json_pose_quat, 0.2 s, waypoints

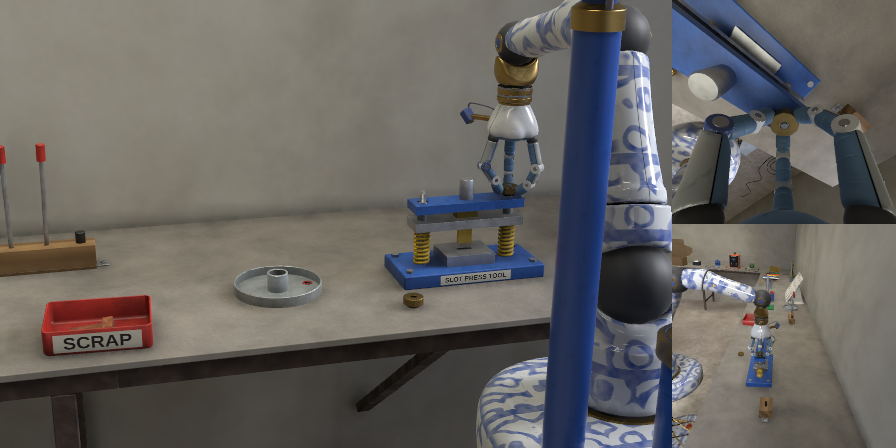R 536 -39 155, 0 0 -100, 14 -99 0, 26, tips 0 -21 145, 18 10 144, -19 9 145. Base. Camera -1044 708 657, 92 -25 -32, -26 -96 0
{"arm": {"position": [0.536, -0.039, 0.155], "rotation": [0.002, -0.997, -0.072, 0.001], "gripper": 0.026, "thumb": [0.000, -0.021, 0.145], "index": [0.018, 0.010, 0.144], "middle": [-0.019, 0.009, 0.145]}, "base": [0.000, 0.000, 0.000]}

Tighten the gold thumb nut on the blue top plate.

{"arm": {"position": [0.537, -0.039, 0.157], "rotation": [0.000, -0.928, 0.372, 0.000], "gripper": 0.011, "thumb": [0.000, -0.003, 0.136], "index": [-0.006, -0.003, 0.130], "middle": [0.005, -0.003, 0.130]}, "base": [0.000, 0.000, 0.001]}
